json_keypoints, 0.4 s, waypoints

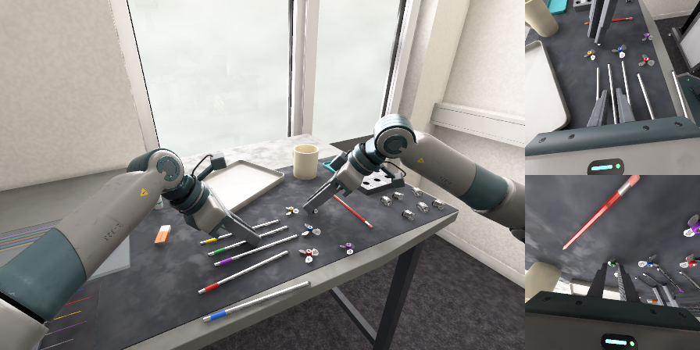R 600 -257 25, 54 28 -80, -47 88 0, 26. L 598 -69 17, -9 -63 -77, -99 14 0, 19. Camera 197 164 409, 74 -49 -46, -57 -82 -3
{"right": {"points": [535.8, -290.5, 120.9, 610.9, -276.9, 25.6, 589.5, -236.6, 25.4]}, "left": {"points": [608.6, 5.9, 109.7, 578.8, -66.7, 16.9, 617.7, -72.1, 16.9]}}

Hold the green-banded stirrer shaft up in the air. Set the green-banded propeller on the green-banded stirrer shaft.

{"right": {"points": [535.7, -290.4, 120.5, 604.8, -265.5, 25.1, 595.5, -247.9, 25.0]}, "left": {"points": [608.2, 5.6, 108.7, 587.8, -68.3, 15.9, 607.9, -71.1, 15.9]}}
